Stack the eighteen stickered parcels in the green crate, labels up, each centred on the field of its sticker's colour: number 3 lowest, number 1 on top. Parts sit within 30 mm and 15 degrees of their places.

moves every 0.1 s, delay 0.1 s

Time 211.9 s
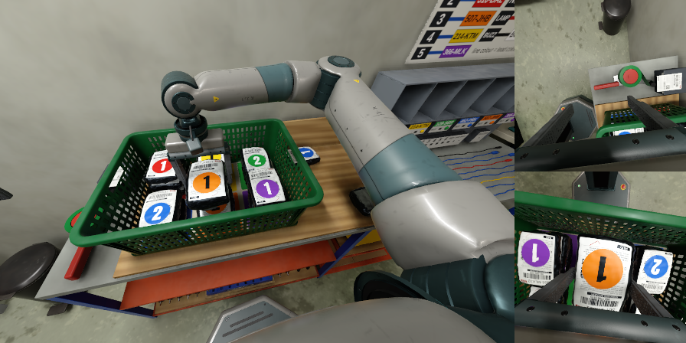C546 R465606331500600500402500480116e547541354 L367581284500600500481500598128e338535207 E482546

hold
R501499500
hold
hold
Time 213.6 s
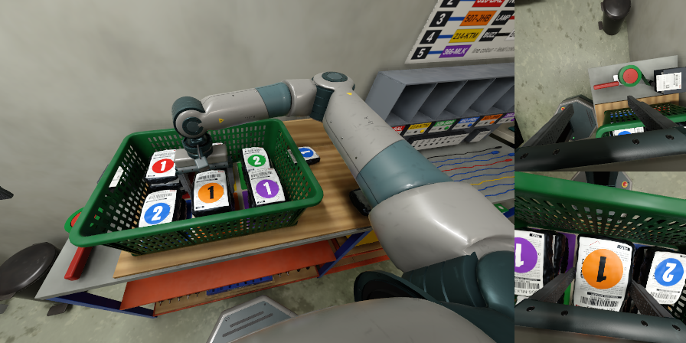C546 R466618331500600500402500481116e547550355 L368581284500600500481500598128e338535208 E482546

R501504499
hold
hold
R501502499500500500512
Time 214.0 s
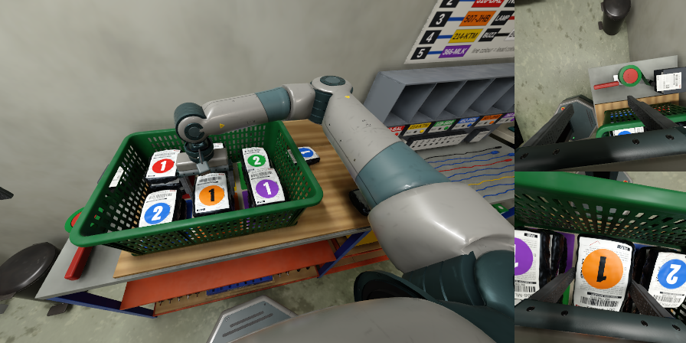C546 R465620331500600500402500481116e547550355 L368581284500600500481500598128e338535208 E482546

hold
hold
L502498499
R501487500
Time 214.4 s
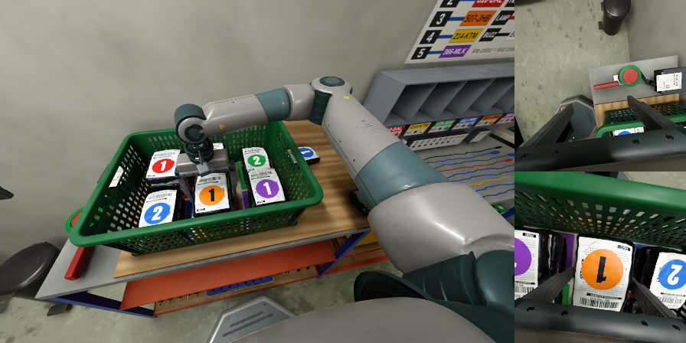C546 R465621331500600500402500481128e547551355 L368581284500600500481500598128e338535208 E482546

R501465500e499476498
R503445501
R505434502500502500500
R514436508500506500500
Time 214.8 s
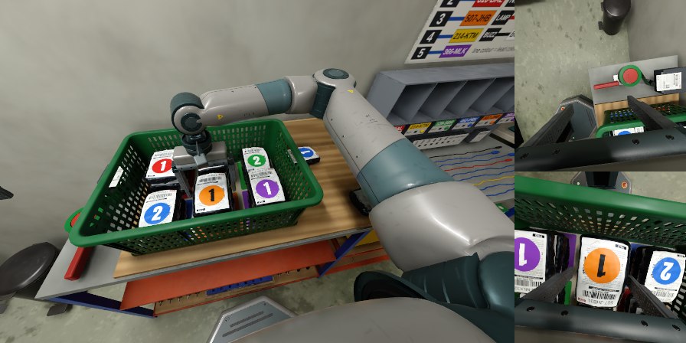C546 R466609332500600500402500481128e548541354 L368581284500600500481500598128e338535208 E482546

R524442517500511500500
R536456526500516500500
R546473533500520500500
R551488537500523500500e553495497
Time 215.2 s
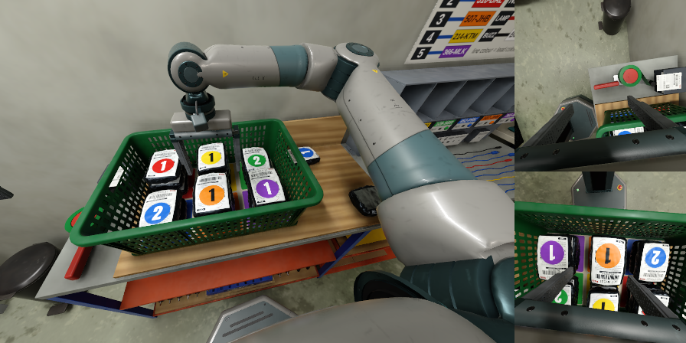C546 R474591338500600500400500494128e559532353 L368581284500600500481500598128e338535208 E482546

R554497539500524500500
R554501539500524500500
R554501539500524500500
R554501539500524499500
